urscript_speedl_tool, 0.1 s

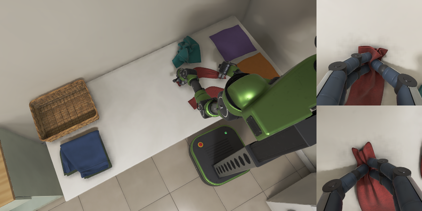R 430 1541 836, 0 100 1, -37 1 -93, 0, tips 0 -10 146, 12 5 147, -12 7 147. L 122 1541 785, 0 100 0, -59 0 81, 0, tips 0 11 146, 12 -4 147, -12 -5 147. Base. Camera 1560, -3 93 36, 100 3 0

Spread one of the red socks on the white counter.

speedl(in_tool([0.000, 0.000, 0.000, 0.00, 0.00, 0.00]), a=5) # right
rq_move(254) # right
set_thumb([0.000, 0.126, -0.059]) # right
set_index([0.000, -0.101, -0.039]) # right
set_middle([0.000, -0.102, -0.041]) # right
speedl(in_tool([0.001, 0.004, 0.002, 0.00, 0.00, 0.00]), a=5) # left
rq_move(255) # left
set_thumb([0.000, -0.118, -0.080]) # left
set_index([0.000, 0.084, -0.051]) # left
set_middle([0.000, 0.082, -0.061]) # left
set_base([0.000, 0.000, 0.00])
